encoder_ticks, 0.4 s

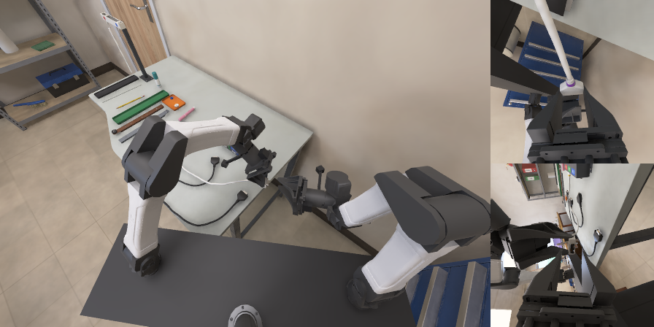R joints 16 17 159 -57 29 -102, 361 -78 889, 16 96 -23, -27 -18 -95, 37. L joints 33 32 90 45 45 -58, 365 -13 885, -26 -68 -68, 97 -18 -18, 39. Camera 24 9 1494, 55 7 -83, 12 -99 0
2235,2240,3852,1397,2378,893,37,2425,2414,3069,2562,2555,1391,39

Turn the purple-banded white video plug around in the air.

2243,2268,3849,1353,2376,907,34,2425,2414,3069,2562,2555,1391,29
